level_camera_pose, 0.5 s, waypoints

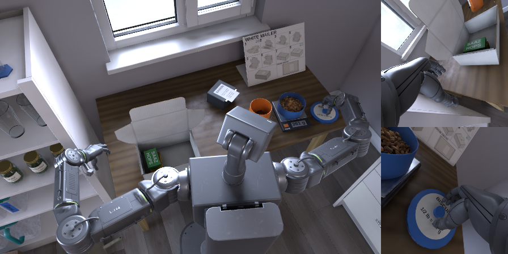R 651 1226 953, 0 100 0, 1 0 100, 48, tips 12 9 105, 18 70 105, 3 70 105, -11 70 102, -22 69 93. L -407 1096 605, 4 100 8, -47 9 -88, 70, tips 13 2 105, 18 -80 106, 3 -81 105, -11 -81 102, -23 -81 90. Base. Camera 1261, -3 82 57, 100 3 0
R663807488500600500501500600048t500500500i500500500m500500500r500500500l500500500 L398774401504600508453509412070t500500500i500500500m500500500r500500500l500500500 B500500500

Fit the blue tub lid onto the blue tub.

R663809488500600500501500600048m500499500l499503498
